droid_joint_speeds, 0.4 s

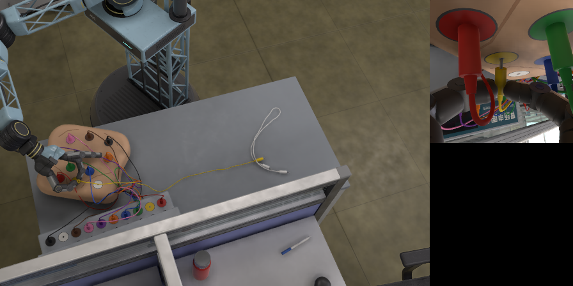R joints 30 100 88 96 -61 56 -135, 661 392 109, -25 71 -65, -97 -22 14, 5, tips 0 -16 158, 30 114 165, 0 12 160, -30 115 165. Torso joints 548. Base. Camera 952 1186 1811, -39 -28 -88, -67 74 6

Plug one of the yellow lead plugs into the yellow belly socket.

[0.00, -0.18, -0.05, 0.08, -0.13, 0.06, 0.13, 1.00, 0.000, 0.000, 0.000, 0.000, -0.009, 0.005, 0.000, -0.005, -0.001, 0.000, -0.001, 0.002, -0.001, 0.000, 0.000, 0.000]
